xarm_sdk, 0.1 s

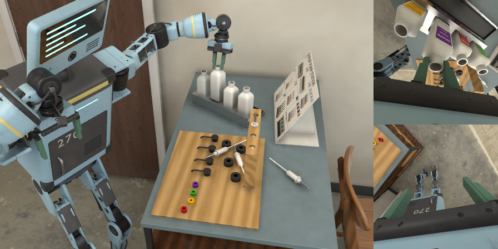R 318 -181 433, 0 0 -100, 0 -100 0, 110. L 172 743 243, 9 -29 -95, 96 29 0, 28. Base. Camera 1218 -591 1172, -55 58 -60, 74 67 -4
right.set_servo_cartesian([317.9, -181.1, 432.7, 179.9, 0.2, 0.0])
right.set_gripper_position(850)
left.set_servo_cartesian([171.6, 742.7, 242.9, 179.8, 17.5, 106.7])
left.set_gripper_position(219)
base.move(0.0, 0.0, 0.0)

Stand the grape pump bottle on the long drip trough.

right.set_servo_cartesian([317.8, -181.2, 432.7, 179.9, 0.2, 0.0])
left.set_servo_cartesian([171.1, 742.8, 232.4, 179.9, 17.5, 106.7])
left.set_gripper_position(11)
base.move(0.2, 0.1, 0.0)
